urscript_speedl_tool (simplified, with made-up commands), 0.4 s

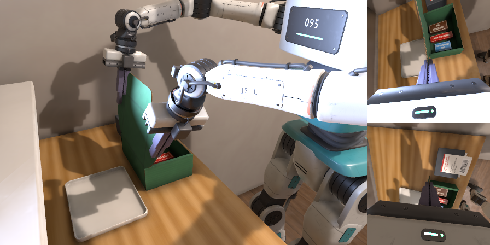R -215 336 820, -17 98 -9, 86 19 47, 2. L -70 361 544, -38 85 36, 86 19 47, 2. Base. Camera 524, 0 46 89, 100 0 0

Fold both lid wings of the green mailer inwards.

right: speedl(in_tool([0.000, 0.008, -0.001, 0.00, 0.00, 0.00]), a=5)
right: rq_move(249)
left: speedl(in_tool([0.000, 0.006, 0.000, 0.00, 0.00, 0.00]), a=5)
left: rq_move(248)
set_base([0.000, 0.000, 0.000])
